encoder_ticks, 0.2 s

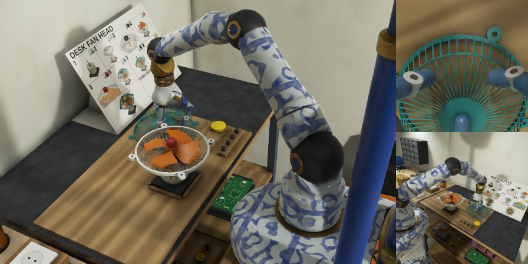R joints 38 54 26 74 -23 63 -46, 565 -215 56, -8 3 -100, 80 60 -5, 62, tips 0 -39 141, 34 19 141, -34 20 141. Torso joints 556. Base. Camera -107 801 960, 39 -69 -61, -88 -47 -4
2480,2660,2344,2885,1784,2766,1529,62,0,-39,141,34,19,141,-34,20,141,556,0,0,2048

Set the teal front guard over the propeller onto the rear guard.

2480,2664,2343,2885,1783,2763,1530,51,0,-33,139,28,16,139,-27,16,139,556,0,0,2048
